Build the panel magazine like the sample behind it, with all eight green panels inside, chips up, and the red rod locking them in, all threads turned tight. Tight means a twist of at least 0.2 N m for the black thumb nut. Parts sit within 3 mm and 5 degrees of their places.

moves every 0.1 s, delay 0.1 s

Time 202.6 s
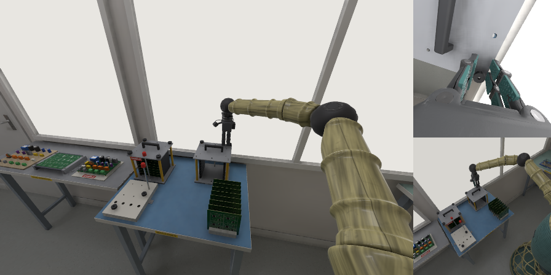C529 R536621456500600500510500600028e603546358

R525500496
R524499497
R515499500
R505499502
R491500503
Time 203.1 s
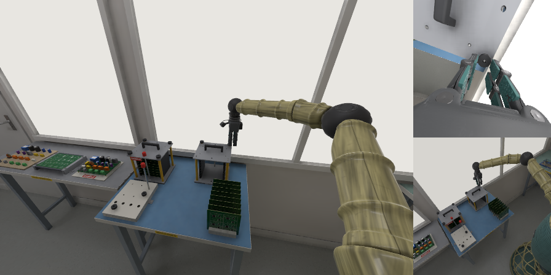C529 R546621455500600500510500600028e610547355

R480500503
R474500503
R473500503
R482500500
R494499497
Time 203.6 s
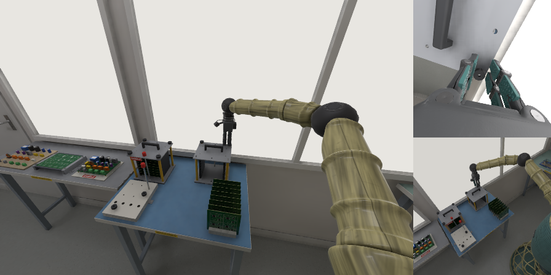C529 R536621457500600500510500600028e604547358

R510499497
R519499498
R515499499
hold
hold
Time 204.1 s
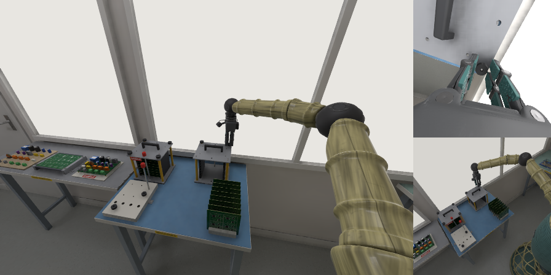C529 R540621456500600500510500600027e606547357

R499500499
R501500499
hold
hold
R498499500
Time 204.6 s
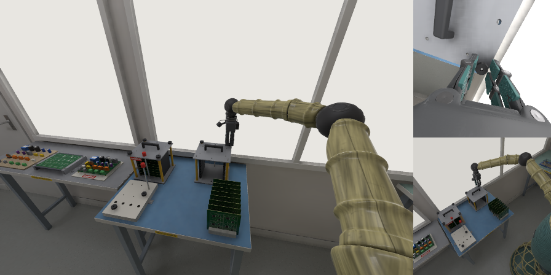C529 R541621456500600500510500600027e607547357

hold
hold
hold
R500499499500500500505
R501499499500497500500
R501499499500479500500
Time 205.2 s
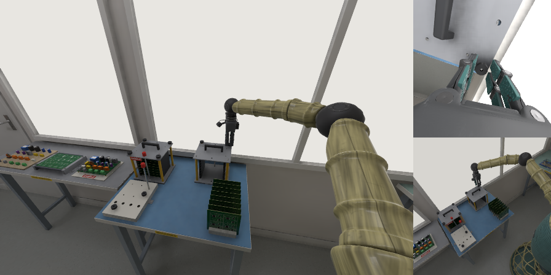C529 R541621456500600500509500600032e607547357

R500500500500459500500
R499500500500450500500
R499499500500448500500
R499500499500447500500
R499499499500447500500
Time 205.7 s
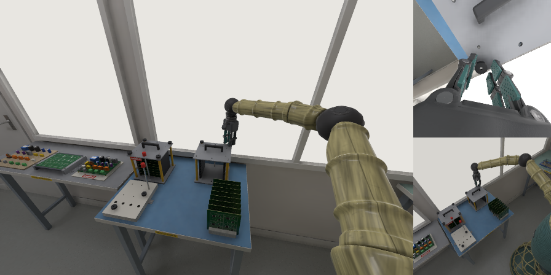C529 R541621456500600500436500577033e608550357

R500499499500453500468e504510501
R500499500500472500500
R500501500500490500500
R498503500
R498501500500505500500
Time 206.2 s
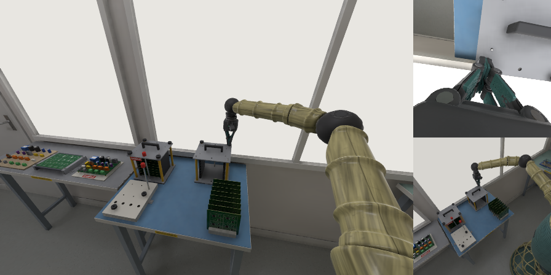C529 R541620456500600500405500532000e609553358

R499500500500524500500
R500500500500544500500
R500500500500552500500
R500500499500553500500
R500501499500554500500
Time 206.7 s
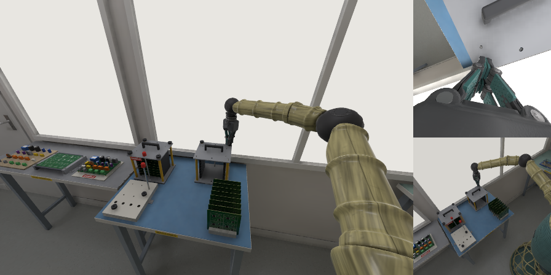C529 R541620456500600500442500581000e609551357

R499501499500554500500
R499501499500553499500
R499501499500553499500
R499501499500553500500
R500501500500553500500
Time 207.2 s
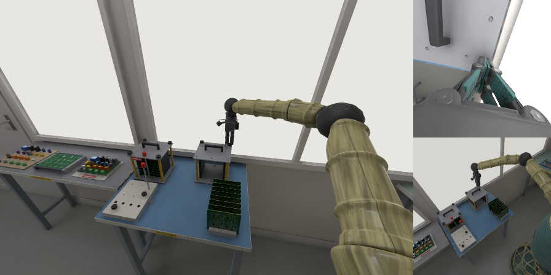C529 R541620456500600500536500593000e607547357

R501501500500548500500e498496500
R500501500500529500500
R500501500500511500500
hold
hold
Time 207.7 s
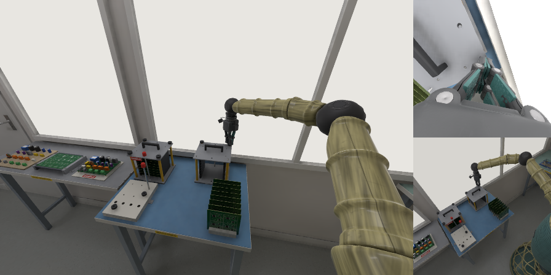C529 R541620456500600500580500560000e606545357

R501501500500499500540
hold
hold
R501502501
hold
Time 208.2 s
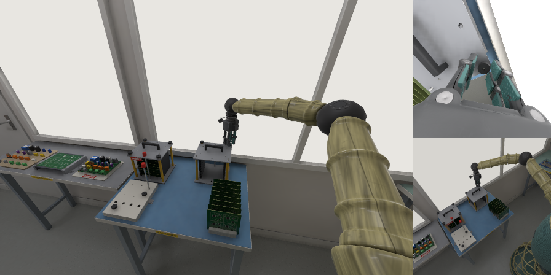C529 R541620456500600500580500560039e606545357

hold
R499496499
R498489499
R499484499
R499482500
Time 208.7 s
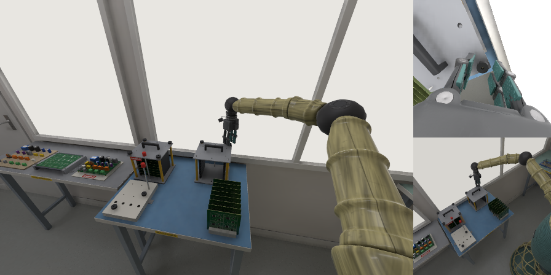C529 R541618456500600500580500561040e606544356

R499484500
R499490499
hold
hold
hold
hold
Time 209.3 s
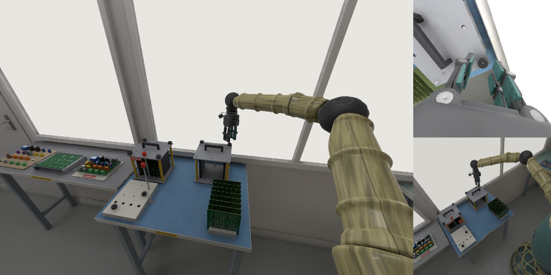C529 R541613456500600500580500561040e606542356

hold
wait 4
R500499500500496500500
R500498500500491500504
R500498500500482500500
R499499500500473500500
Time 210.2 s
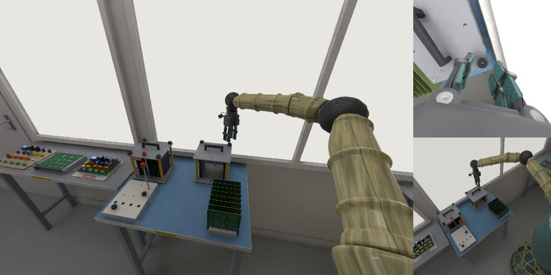C529 R541613456500600500573500568044e606542356

R499500500500467500500
R499500499500464500500
R500500499500462500500
R500499500500462500500
R500500500500462500500
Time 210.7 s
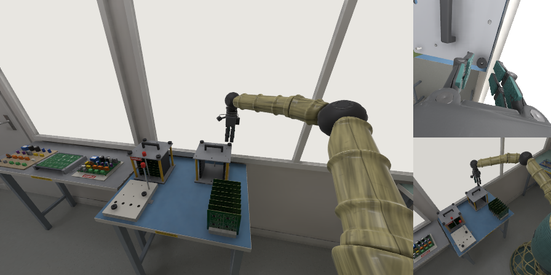C529 R541613456500600500518500598044e607545356

R499501500500462500500
R499500500500462500500
R499499499500462500500
R499499499500463500500
R499500499500462500500
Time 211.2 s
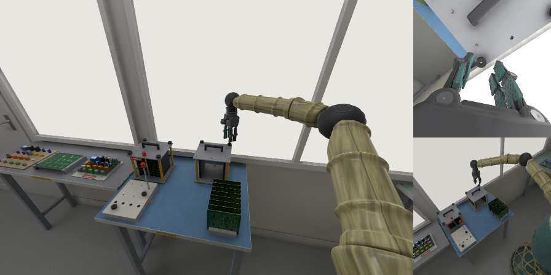C529 R541613456500600500450500586044e608548357

R500501500500462500500
R500500500500463500500
R500499500500466500500
R499500500500472500500
R499502499500481500500
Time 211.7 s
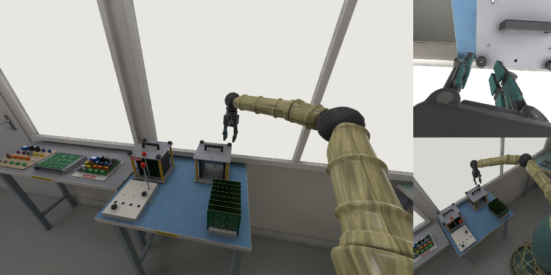C529 R541613456500600500407500537044e609550357

R499503499500490500500
R500502500500496500500
hold
hold
hold
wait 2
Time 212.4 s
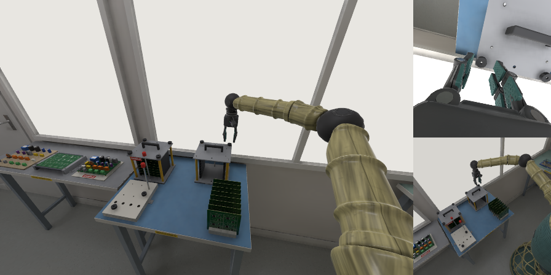C529 R541614456500600500403500524044e609551357

hold
R500506497
R501512495
R501515496
R500512498
R499507499
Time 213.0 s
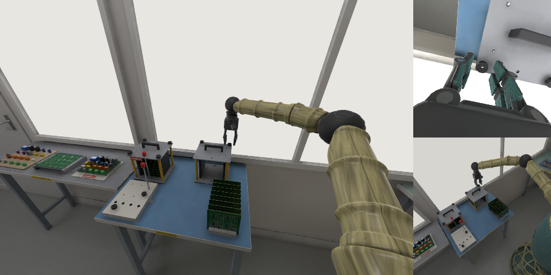C529 R542619455500600500403500524044e610553357

hold
hold
R499499499500500500460
R499499499500500500460
R500499500500500500460
R500499500
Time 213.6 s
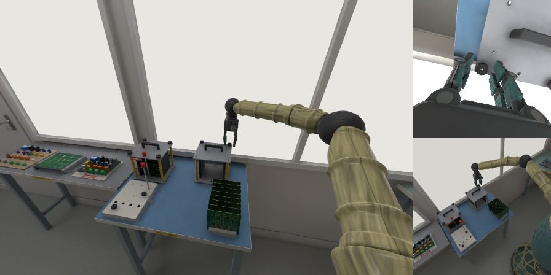C529 R541621455500600500403500524044e611554357

hold
hold
R499500499500500500470
hold
R500500500
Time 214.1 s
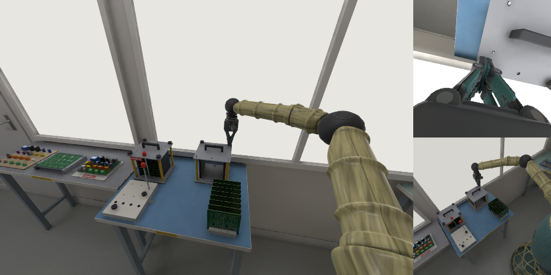C529 R542620455500600500403500524000e611554357

hold
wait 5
R499500500500500500536
hold
hold
hold
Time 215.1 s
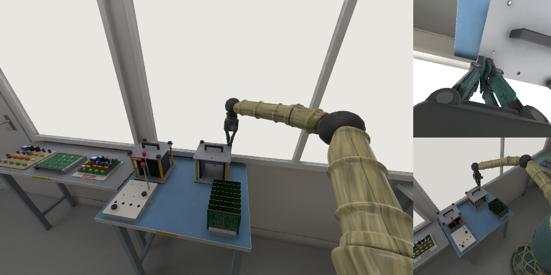C529 R542620455500600500403500524013e611553357

hold
hold
R500500500
R499503502
R499504503500500500464
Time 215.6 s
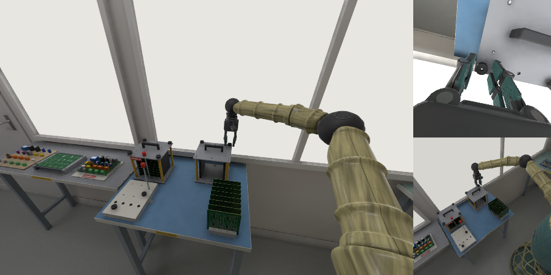C529 R542621455500600500403500524036e610554357

hold
hold
hold
hold
hold
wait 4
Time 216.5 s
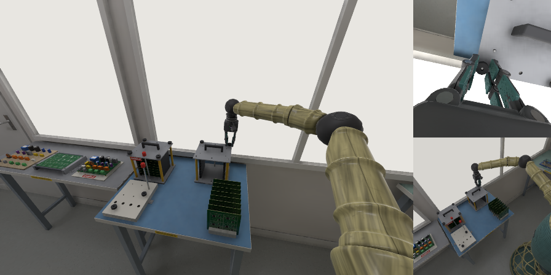C529 R542622456500600500403500524024e610554357

hold
R499499499500522500500
R499499499500543500500
R499499499500552500500
R499499499500552499500
R499499499500553499500
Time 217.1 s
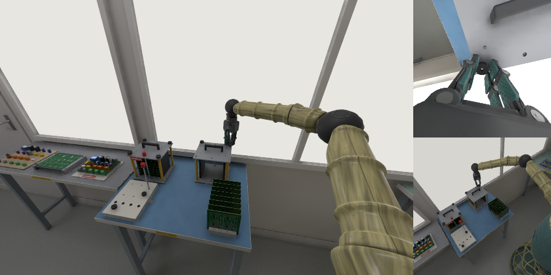C529 R542622456500600500433500574023e609553357

R499499500500553500500
R499499500500537500500
R499499499500517500500
hold
hold
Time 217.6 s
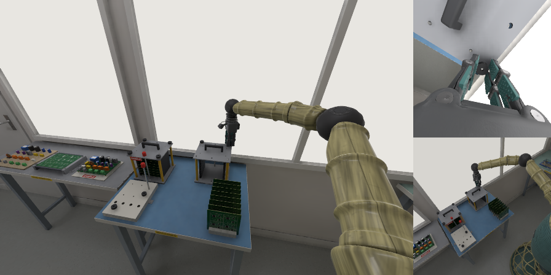C529 R542622456500600500488500599024e608550357

R499499499500502500511
hold
hold
R500500500
hold
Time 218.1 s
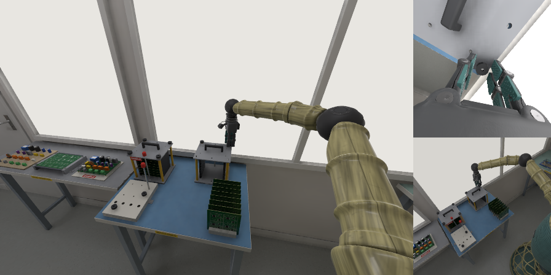C529 R541622456500600500490500599035e608550357

R499493500
R498484499
R490477494500503500500
R480474489500507500510
R464480482500513500500
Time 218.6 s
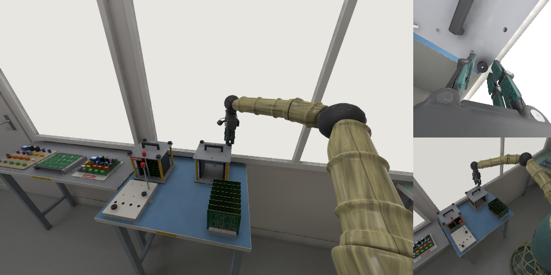C529 R539615454500600500493500600035e608547356

R451491475500518499500
R444499470500521499500e481490504
R443501469500521500500
R444502470500521500500
R442502470500521500500
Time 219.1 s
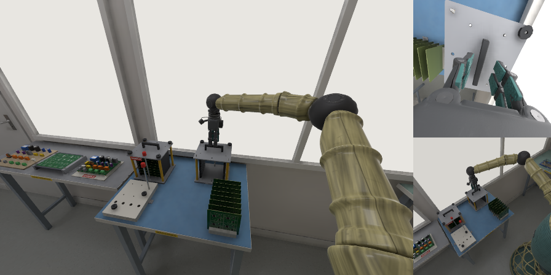C529 R512612441500600500527500596045e599540358

R441502470500521501500
R442502470500522501500
R444501470500522500500
R443502470499521500500
R442502470499521501500
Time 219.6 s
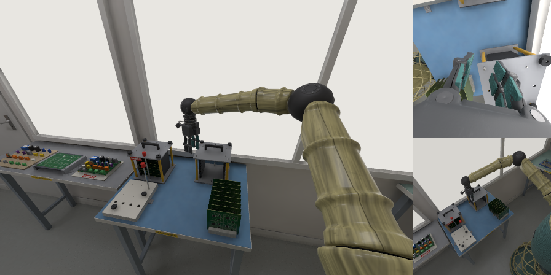C529 R481613425501600500563499578045e582533360

R443502470500522501500
R444502470500522500500
R443502469500521500500
R442502470500521500500
R443502470500521500500
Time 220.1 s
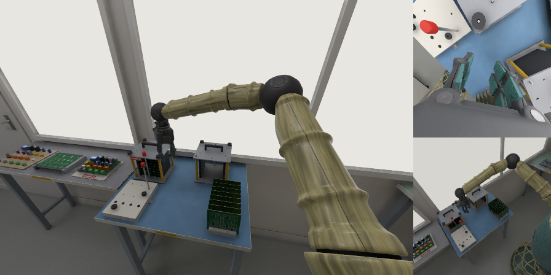C529 R451614409500600500588500548045e559528361

R444503470500521501500
R444505470500521501500
R453515476500518500500
R465528482500513500500
R481539490501507501500
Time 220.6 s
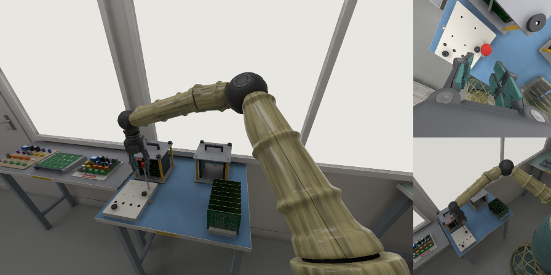C529 R423619395501600499599499513045e533526358

R494544496501503501500
R500545499
R500545500
R500546500
R501544499
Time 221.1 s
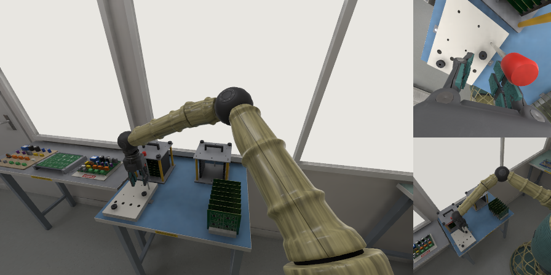C529 R419643393500600500600500509045e525536361

R501536499500500500500
R501526500
R500514500
R500505500
hold
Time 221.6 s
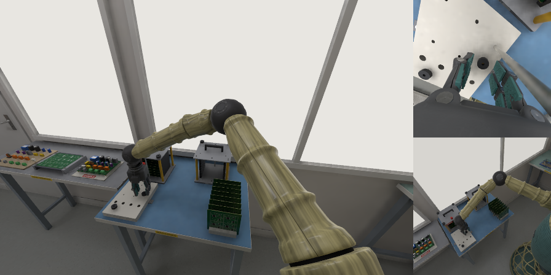C529 R420658393500600500600500509045e522545363

hold
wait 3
R500505501
R500510503
R500513503
R500512501
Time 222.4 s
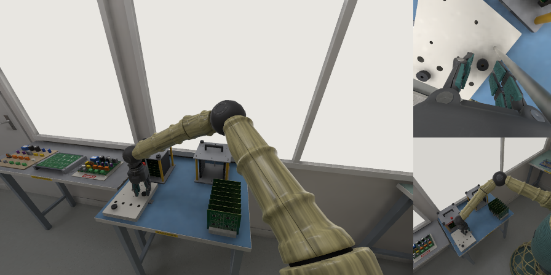C529 R420660394500600500600500509045e521547364

hold
hold
R500500500
R500500500500500500460
R500500500500500500460
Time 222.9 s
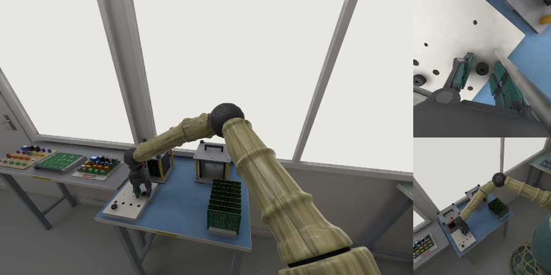C529 R420663395500600500600500509045e521549364

R499499500500500500460
R500500500500500500477
R500500500
hold
hold
hold
